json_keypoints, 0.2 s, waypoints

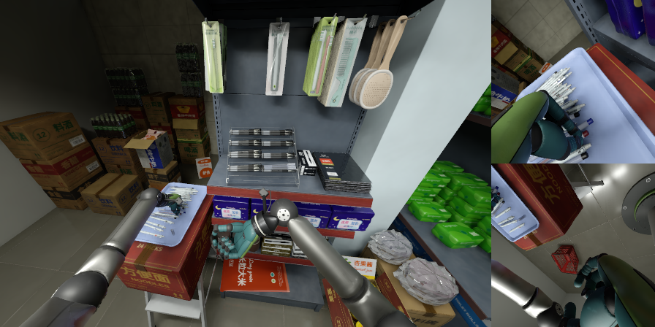R 425 126 1033, -24 97 9, -2 8 -100, 14, tips 17 27 106, 17 68 107, 6 43 74, -10 40 66, -21 39 59. L 704 387 813, 0 0 -100, -100 6 0, 0, tips 14 -37 125, 17 -47 124, 6 -43 68, -10 -41 61, -22 -40 55. Camera 139 6 1473, 84 6 -53, 7 -100 0
{"right": {"points": [452.9, 10.2, 1022.4, 424.9, 124.9, 1049.8, 424.2, 127.8, 1015.9], "thumb": [17.5, 26.6, 106.2], "index": [17.4, 67.8, 107.2], "middle": [6.3, 43.4, 74.1], "ring": [-10.1, 40.1, 66.1], "little": [-21.0, 39.2, 59.2]}, "left": {"points": [703.9, 386.5, 933.0, 694.0, 387.2, 813.0, 713.9, 385.9, 813.0], "thumb": [14.1, -36.8, 125.1], "index": [17.4, -46.5, 124.0], "middle": [6.3, -43.5, 68.4], "ring": [-9.8, -41.1, 61.0], "little": [-21.8, -40.4, 55.0]}}

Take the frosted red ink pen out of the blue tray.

{"right": {"points": [453.2, 10.3, 1022.3, 425.2, 125.0, 1049.7, 424.6, 127.9, 1015.7], "thumb": [16.6, 25.8, 106.1], "index": [17.3, 67.9, 107.2], "middle": [6.3, 43.4, 74.7], "ring": [-9.7, 40.7, 65.9], "little": [-21.1, 39.9, 59.7]}, "left": {"points": [700.7, 376.9, 928.0, 689.7, 376.7, 808.1, 709.7, 375.7, 807.9], "thumb": [16.1, -48.8, 122.1], "index": [18.4, -41.5, 121.9], "middle": [6.3, -43.5, 68.3], "ring": [-9.9, -40.4, 61.7], "little": [-21.5, -40.4, 54.9]}}
